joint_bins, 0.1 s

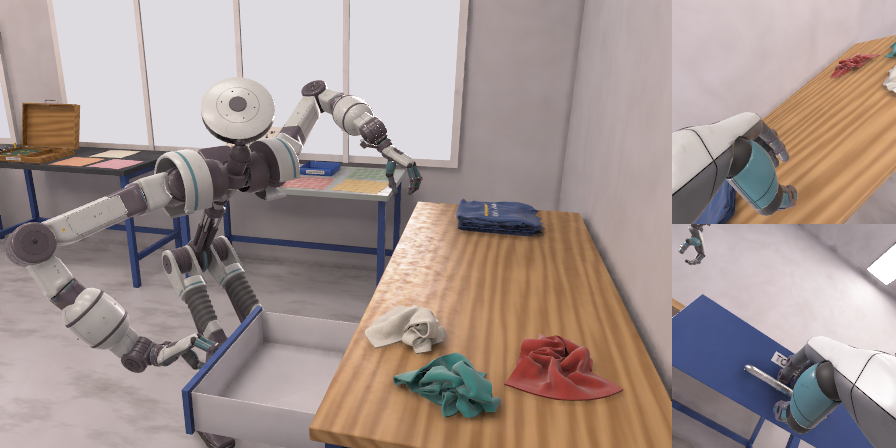R joints 56 84 -87 115 -111 -62 163, 492 -339 678, 74 45 -50, 43 25 87, 16, tips 21 39 152, 35 76 154, 6 75 153. L joints 79 131 -42 139 82 -45 54, 461 523 1054, 9 3 -100, -94 -34 -9, 41, tips 21 -27 153, 30 -88 155, 6 -89 154. Torso joints 322. Base. Camera 1775 -1068 1587, -69 65 -31, 69 73 0

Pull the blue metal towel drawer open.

128 128 128 128 128 128 128 85 128 125 128 127 131 128 128 131 128 128 128 128 128 128 128 128 89 128 128 128 128 128 128 128 128 128 128 128 128 128
